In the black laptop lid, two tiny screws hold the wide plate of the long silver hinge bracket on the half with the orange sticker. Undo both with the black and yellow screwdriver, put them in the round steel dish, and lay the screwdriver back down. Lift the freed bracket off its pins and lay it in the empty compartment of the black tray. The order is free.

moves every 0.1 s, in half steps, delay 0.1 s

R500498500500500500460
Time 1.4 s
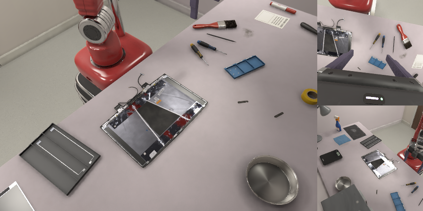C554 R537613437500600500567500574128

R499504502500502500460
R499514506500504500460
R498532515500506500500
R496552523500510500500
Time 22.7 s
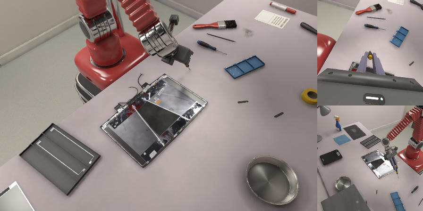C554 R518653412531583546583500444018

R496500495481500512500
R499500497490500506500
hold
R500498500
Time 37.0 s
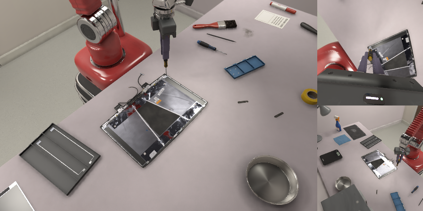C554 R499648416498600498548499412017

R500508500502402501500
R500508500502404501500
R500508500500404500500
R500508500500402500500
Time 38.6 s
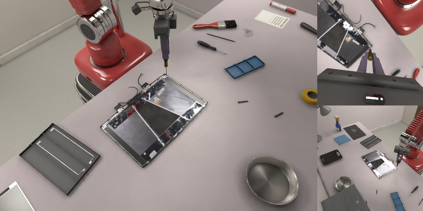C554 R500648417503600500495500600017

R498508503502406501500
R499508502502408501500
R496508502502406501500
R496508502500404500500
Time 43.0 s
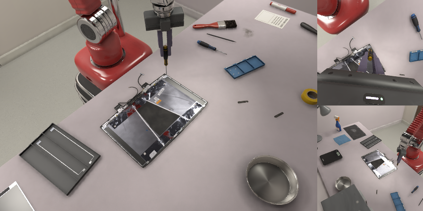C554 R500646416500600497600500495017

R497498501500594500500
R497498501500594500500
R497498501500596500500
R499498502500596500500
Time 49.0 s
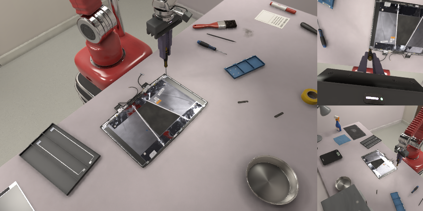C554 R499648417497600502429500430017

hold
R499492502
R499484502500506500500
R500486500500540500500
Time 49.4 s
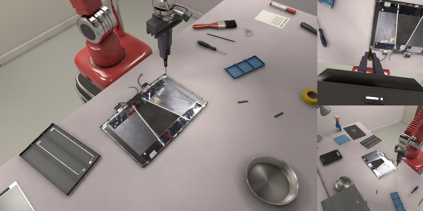C554 R499647417497600502428500431017

R502492501500578500500
R502496501500596500500
R502496501498598499500
R502496501498598499500
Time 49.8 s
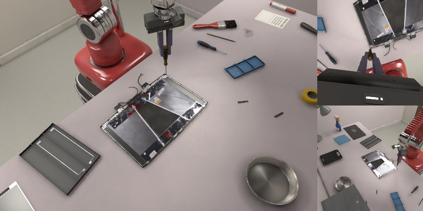C554 R499646417500600503401500489017

R502498501500596500500
R501498498500596500500
R501498498500596500500
R500498500500594500500
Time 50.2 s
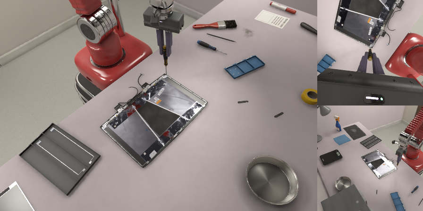C554 R500646417502600503418500558017

R502498501500592500500
R503498499500592500500
R501498498500592500500
R499498497500590500500
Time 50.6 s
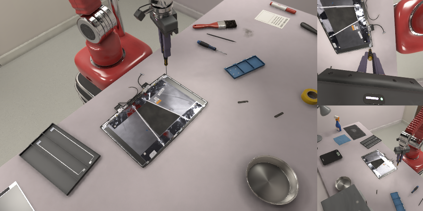C554 R500646417503600501474500597017

R499496497500590500500
R499496497500590500500
R498498499500592500500
R500498500500592500500
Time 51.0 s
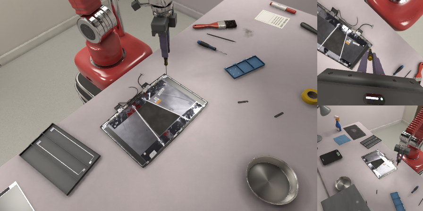C554 R500646416503600499541500591017

R500498500500590500500
R498498499500590500500
R498498499500590500500
R498498499500590500500
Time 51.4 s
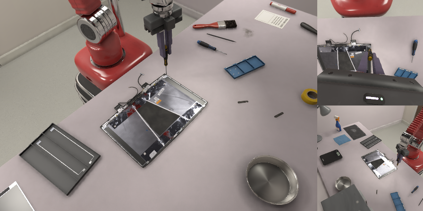C554 R500646416502600497589500545017

R498498499500592500500
R498498499500592500500
R497498501500592500500
R497498501500594500500
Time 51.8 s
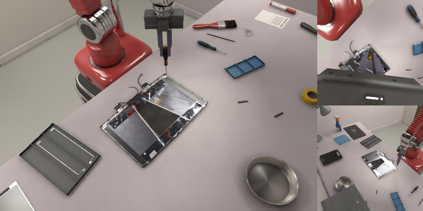C554 R499646416499600497595500469017

R499496502500594500500
R499498502498594499500
R499498502498594499500
R497498501500596500500
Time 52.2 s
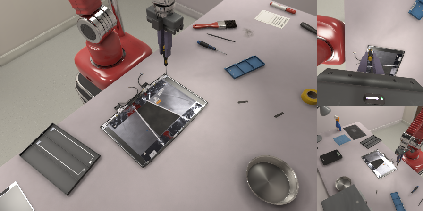C554 R499646416497600498552500414017

R499500502500596500500
R499502502500596500500
R499502502498598499500
R500502500498576499500
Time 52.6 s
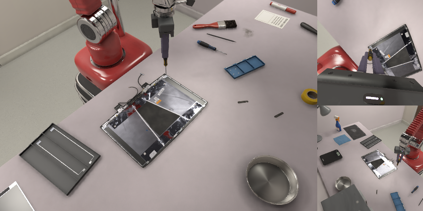C554 R499647416497600500490500401017

R502504501500536500500
R500504500
R500504500
R499502502500500500500
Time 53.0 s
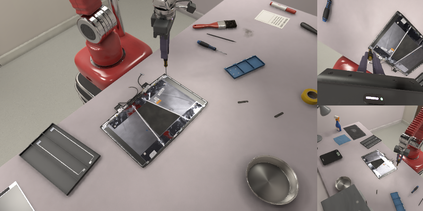C554 R499648416497600501474500403017

R499500502
hold
hold
hold
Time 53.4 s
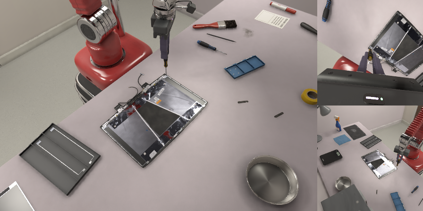C554 R499648417497600500474500403017

hold
hold
hold
hold
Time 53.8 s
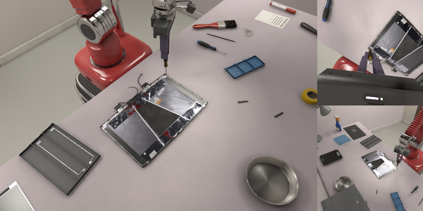C554 R499648417497600500474500403017

hold
hold
hold
hold
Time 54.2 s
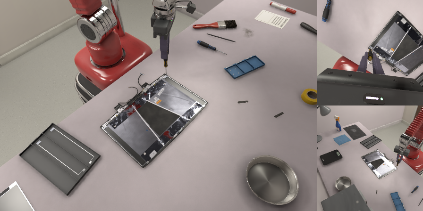C554 R499648417497600500474500403017

hold
hold
R498502499500494500500
R498502499500458500500
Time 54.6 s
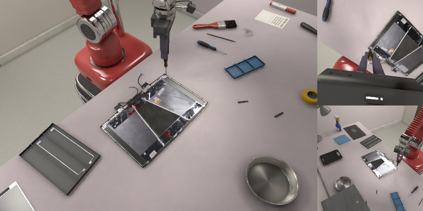C554 R499648417497600500476500403017

R498502499500422500500
R501502498500406500500
R501502498500404500500
R501502498500404500500
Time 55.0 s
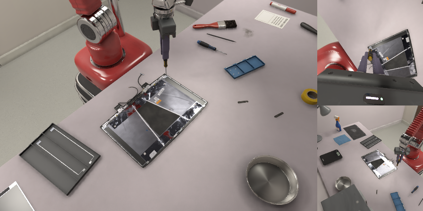C554 R499648416497600498546500411017

R501502498500404500500
R503502499500404500500
R503502499500404500500
R503502499500404500500
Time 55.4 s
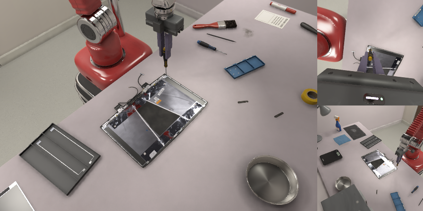C554 R499648416499600497590500455017

R503502499500404500500
R503502499501406498500
R502502501501408498500
R502502501500408500500
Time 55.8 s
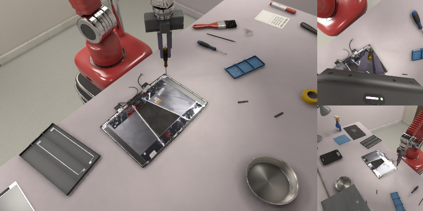C554 R500648416501600497597500524017

R503502502500408500500
R502502501500408500500
R502502501501408498500
R502502501503408499500
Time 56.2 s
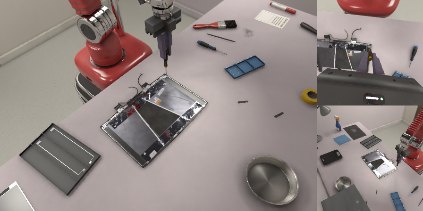C554 R500648416503600498560500580017

R501502503500408500500
R501504503500408500500
R501504503501408498500
R501502503502408501500
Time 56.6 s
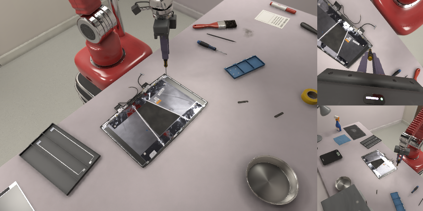C554 R500648416503600500496500600017

R501504503500408500500
R499504502503408499500
R499502502503408499500
R498504503500406500500
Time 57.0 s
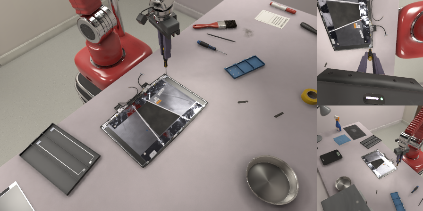C554 R500648417502600502433500575017

R498504503500404500500
R497504501502404501500
R497504501502404501500
R497504501502402501500
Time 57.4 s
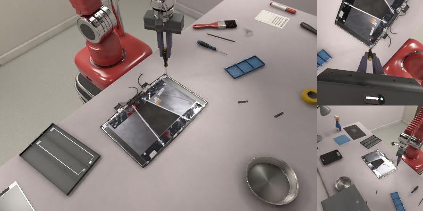C554 R500648417500600503401500513017

R497504501502400501500
R497504501502400501500
R497504501500400500500
R497504501500422500500
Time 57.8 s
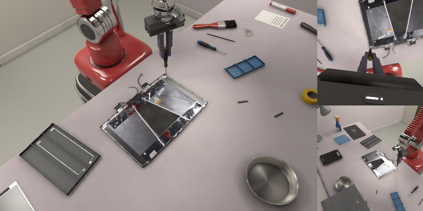C554 R499648417498600502418499442017

R498504499502462501500
hold
hold
hold
